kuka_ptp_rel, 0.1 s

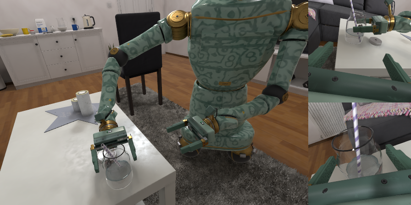R joints 76 63 -86 71 -135 -36 45, 711 -389 540, 81 52 -27, 54 -84 -1, 108. L joints 45 -6 -51 77 53 -14 141, 584 -212 549, 51 -85 -14, -86 -51 0, 110. Torso joints 14. Camera 1059 -163 944, -86 -22 -46, -21 97 -6

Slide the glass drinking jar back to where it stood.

R: PTP_REL {A1 0.00, A2 -0.05, A3 -0.02, A4 -0.09, A5 -0.02, A6 -0.04, A7 0.06}
R: GRIP(110.0)
L: PTP_REL {A1 0.03, A2 0.00, A3 -0.02, A4 -0.05, A5 0.02, A6 0.03, A7 -0.01}
L: GRIP(110.0)
